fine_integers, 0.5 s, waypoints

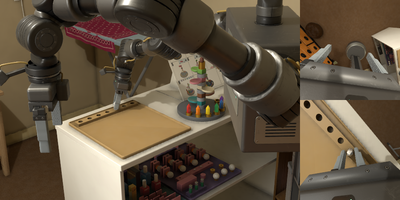R 521 -738 821, 26 5 -97, 19 -98 0, 27. L 548 285 1221, 0 0 -100, 0 -100 0, 110. Camera 310 1188 1688, 3 -91 -40, -100 -2 -3
52113,-73767,82068,-30735,-2899,-4067,2745,54753,28513,122100,31415,-5,-13,11000

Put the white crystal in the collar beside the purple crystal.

52175,-73769,82390,-30779,-2912,-4030,45,54719,28550,122105,31411,14,-10,11000
